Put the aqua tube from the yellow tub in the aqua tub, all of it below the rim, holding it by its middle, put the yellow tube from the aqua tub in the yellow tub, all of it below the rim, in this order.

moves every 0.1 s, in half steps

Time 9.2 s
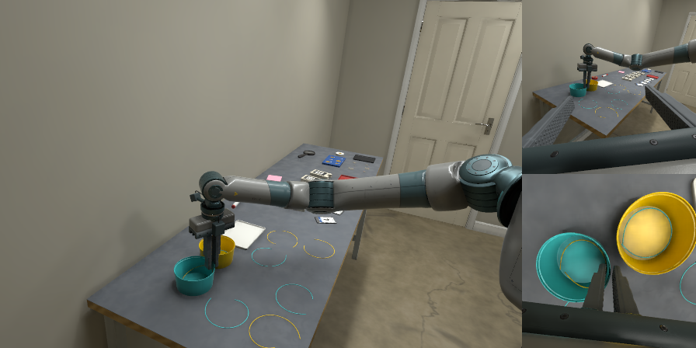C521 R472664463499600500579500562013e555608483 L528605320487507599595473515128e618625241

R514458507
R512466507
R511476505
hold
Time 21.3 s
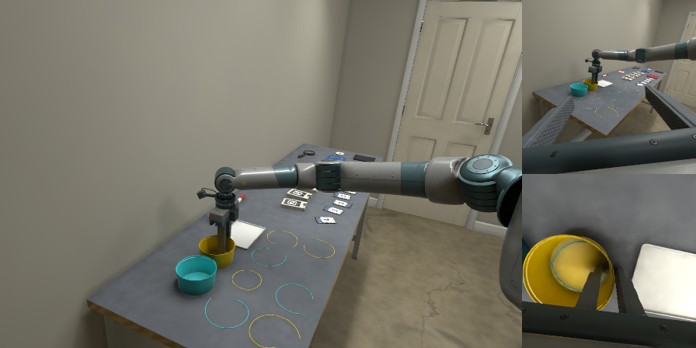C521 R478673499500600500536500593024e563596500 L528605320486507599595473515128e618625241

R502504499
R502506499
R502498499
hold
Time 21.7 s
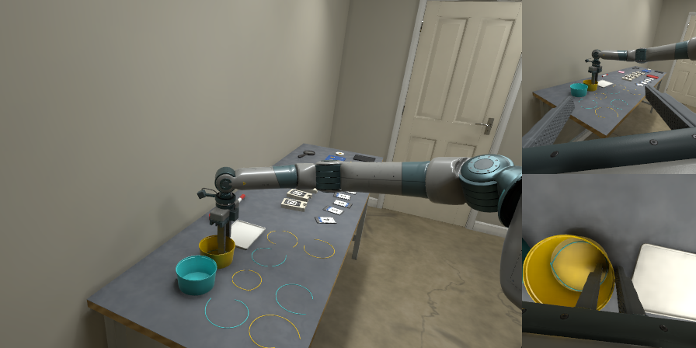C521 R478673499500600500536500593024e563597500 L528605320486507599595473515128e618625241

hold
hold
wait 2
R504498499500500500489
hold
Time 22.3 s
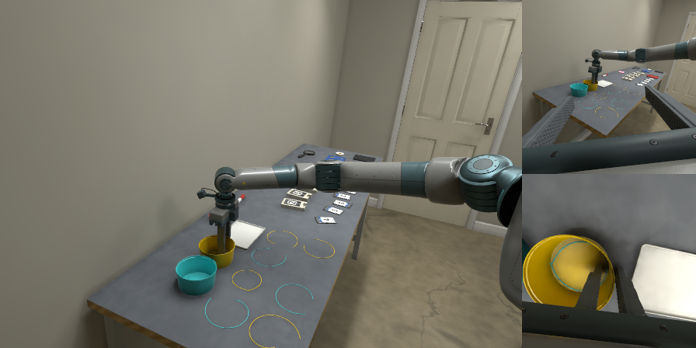C521 R478673499500600500536500593017e563596500 L528605320486507599595473515128e618625241

hold
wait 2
R503498501
R505496504
R506496506
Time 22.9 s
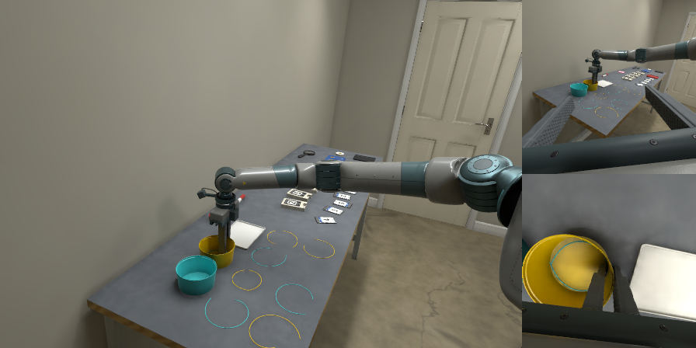C521 R478673499500600500536500593013e564596500 L528605320486507599595473515128e618625241

R506492508
R506486508
R506476508
R507462510
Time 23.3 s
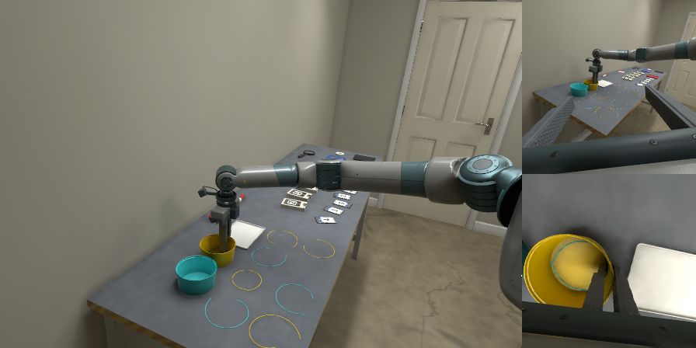C521 R479672500500600500536500593013e564596501 L528605321487507599595473515128e618625241

R508452512
R509446513
R509446513
R509450513
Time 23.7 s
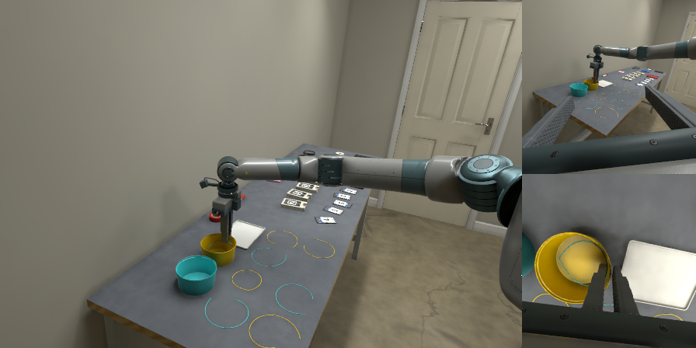C521 R480664503500600500536500593013e565592503 L528605320486507599595473515128e618625241

R508458512
R508466509
R506476506
hold
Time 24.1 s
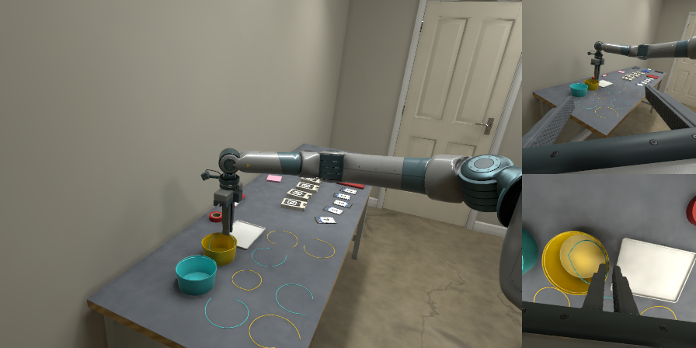C521 R480658505500600500536500593013e566590505 L528605320486507599595473515128e618625241

hold
hold
hold
hold
R502498499500500500497
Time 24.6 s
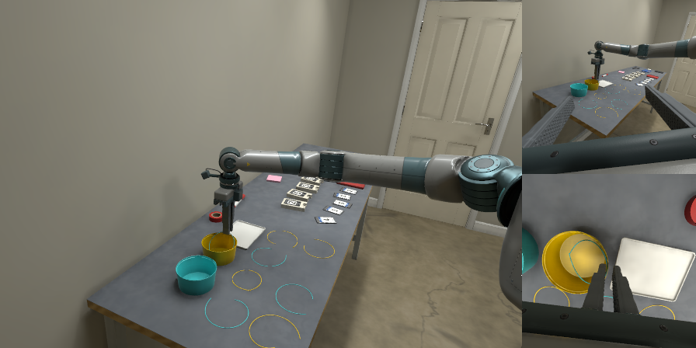C521 R481658505500600500536500593013e566589505 L528605320486507599595473515128e618625241

hold
R503498498500500500497
hold
R503496498501500502497
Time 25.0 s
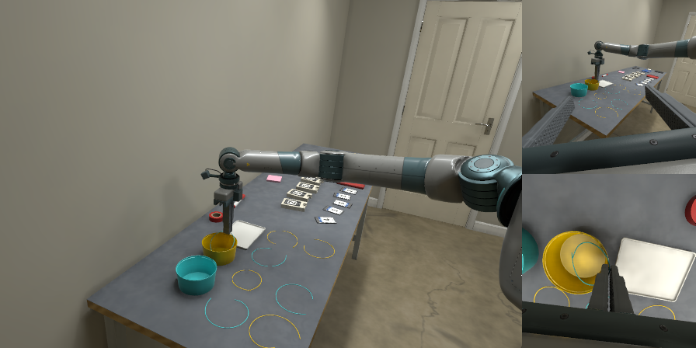C521 R481658505500600500536500593001e566590505 L528605320486507599595473515128e618625241

R502482496
R500462493
R497438485
R495418474501500502500
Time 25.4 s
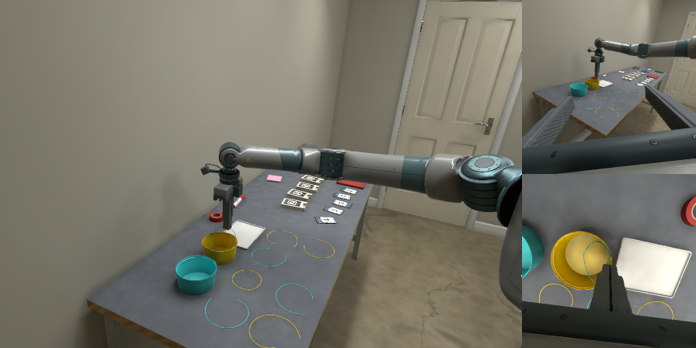C521 R480652503500600500536500593001e566588505 L528605321486507599595473515128e618625241

R492402462504500509507
R488392453505500516500
R484392443507498522507
R480400434507498522500
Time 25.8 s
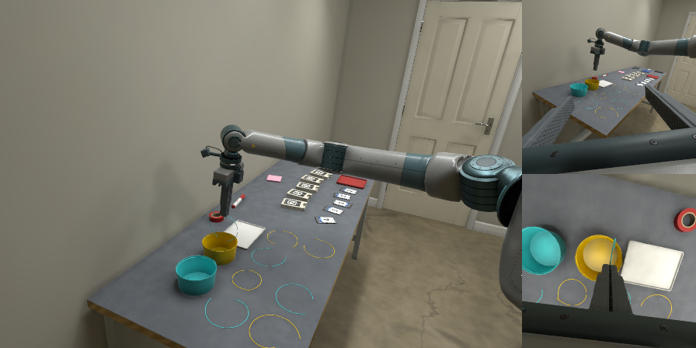C521 R477635496490599504535500594002e567583507 L528605320487507599595473515128e618625241

R476430417505492516500
R470462400503486508500
R467490385501482502500
R464504377499480498500
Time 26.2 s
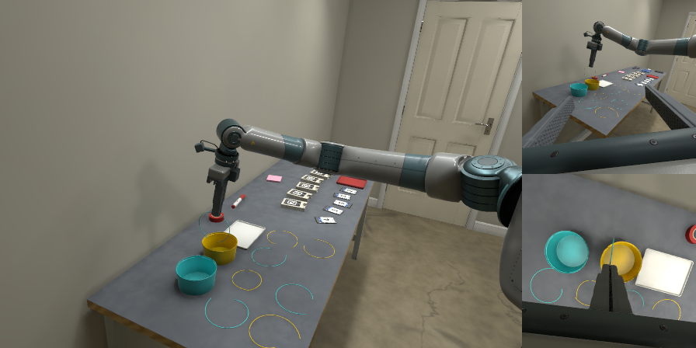C521 R472629479486599505528500596002e562582502 L528605320486507599595473515128e618625241

R465508375499480498500
R464508377499480498500
R470506393500482500500
R476506413500486500500
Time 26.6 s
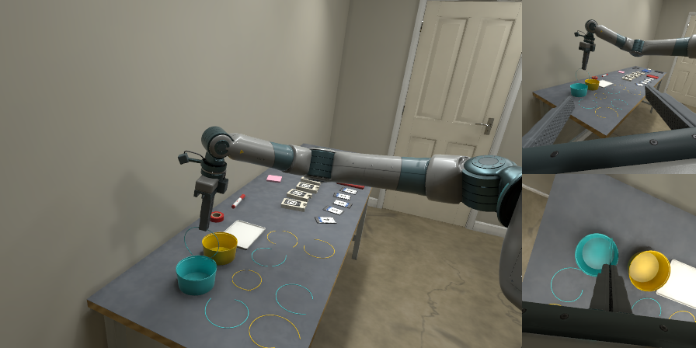C521 R466630460486599503518500598002e553585491 L528605320487507599595473515128e618625241

R488504446
R496500472
hold
hold
